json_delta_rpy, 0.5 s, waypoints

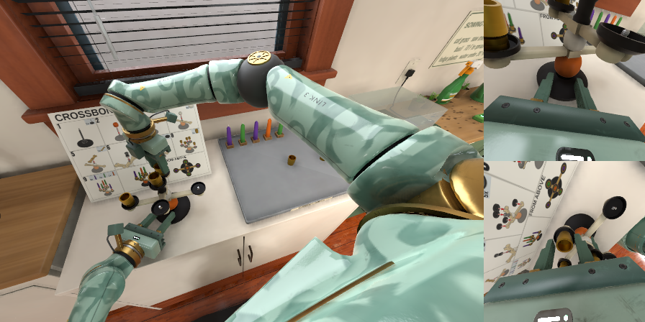R 580 -54 147, 1 1 -100, -92 -40 -1, 38. L 500 0 27, 57 -76 -30, -80 -60 0, 41. Base. Head -37 48. Camera 152 -47 553, 54 -40 -74, -60 -80 0

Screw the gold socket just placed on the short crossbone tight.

{"right": {"position": {"x": 0.9, "y": 0.2, "z": -1.0}, "rotation": {"roll": -0.4, "pitch": -0.3, "yaw": 60.9}}, "left": {"position": {"x": -0.3, "y": -0.3, "z": -8.9}, "rotation": {"roll": 1.1, "pitch": 0.8, "yaw": -0.1}}, "head": {"pan": 0.1, "tilt": 0.0}}
